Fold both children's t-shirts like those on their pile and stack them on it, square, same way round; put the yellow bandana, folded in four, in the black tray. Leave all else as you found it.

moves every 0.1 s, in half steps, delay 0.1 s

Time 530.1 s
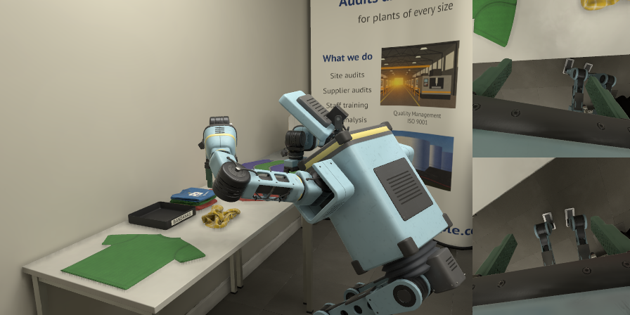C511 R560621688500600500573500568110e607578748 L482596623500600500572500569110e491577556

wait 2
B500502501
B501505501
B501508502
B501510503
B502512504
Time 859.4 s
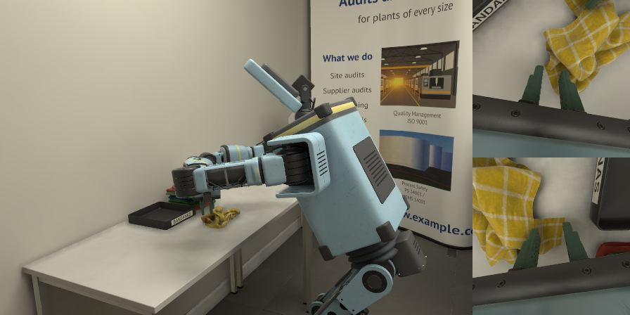C511 R462645697497600492406500535034e539584717 L461638665495594533599500517024e457579571

hold
R500504498 L500502500
hold
hold
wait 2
R500502502 L500504502
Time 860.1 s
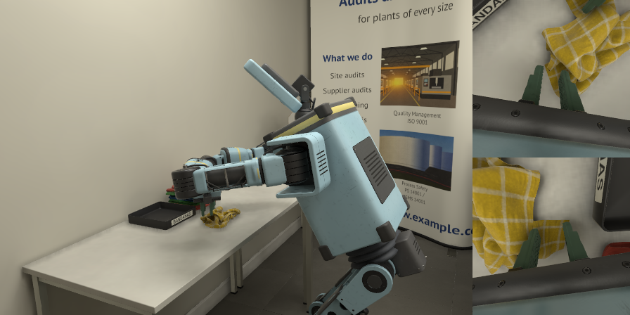C511 R462647696497600492407500538034e539585716 L461639665494594534599500517024e457579571

R498506502 L501510504
R498512502 L499516506
R500514502 L499518506
R500514502 L499518506
R501512504 L501516508
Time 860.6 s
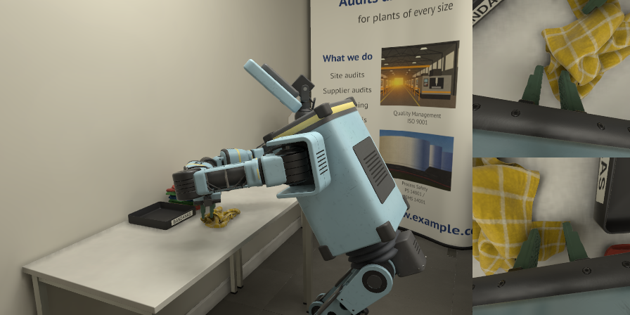C511 R462650697496600492407500538034e539587716 L461643666494594534599500517024e457582572

R500510502 L501514508
R500510502 L499512506
L498508502
hold
hold
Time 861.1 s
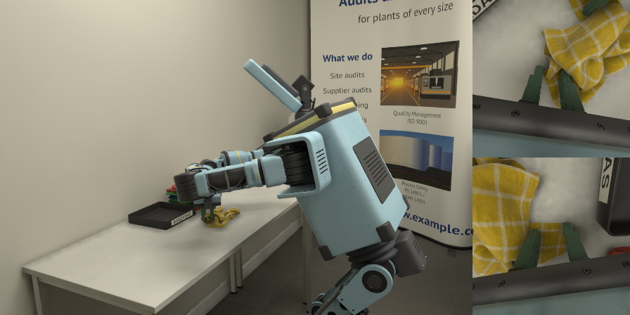C511 R462652697497600492407500538034e539588716 L461645668494594534599500517024e458583574

hold
R498502500
R498504500
R500504500
hold
hold
R500504500
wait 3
R500504500500500500497 L500500500500500500497
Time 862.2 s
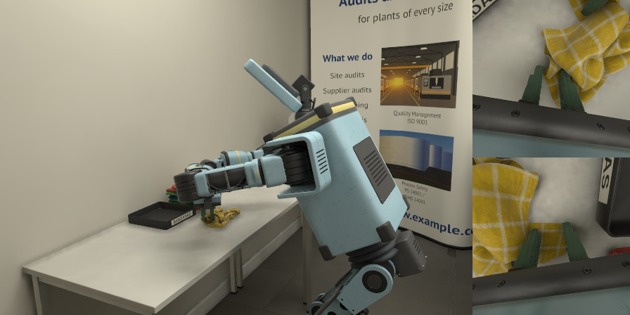C511 R461652697497600492407500538034e539588715 L461645668494594534599500517024e458583574

hold
R500504500500500500497
L500500500500500500497
R500504500500500500497
L498500500500500500497
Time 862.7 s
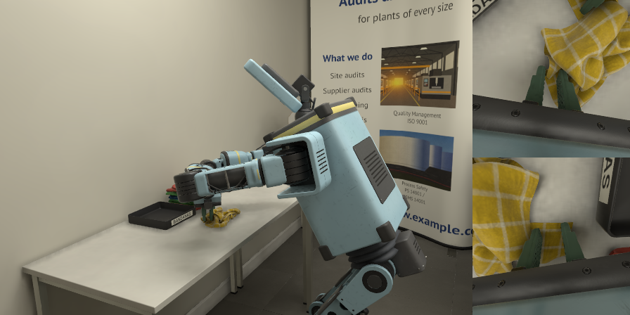C511 R462652697497600492407500538026e539588715 L461645668494594534599500517018e458583573

R498504500500500502497
L500500500500500500497
R500504500500500500497
L500500500500500500497
R500504500500500500497
